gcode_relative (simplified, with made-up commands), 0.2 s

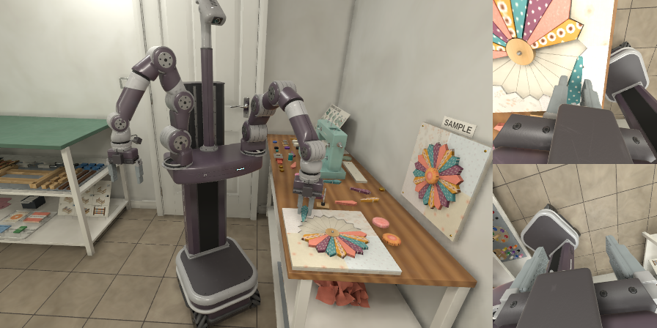R 93 -393 128, 0 0 -100, -56 -83 0, 94. L 513 143 82, 0 0 -100, -69 -73 0, 24. Base. Camera 1099 -420 576, -81 44 -38, 47 88 3

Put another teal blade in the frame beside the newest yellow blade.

T1 G91 G1 X0.6 Y-0.4 Z-0.2
T2 G91 G1 X2.3 Y-0.6 Z-2.1 A0.0 B0.0 C4.0 S18.5
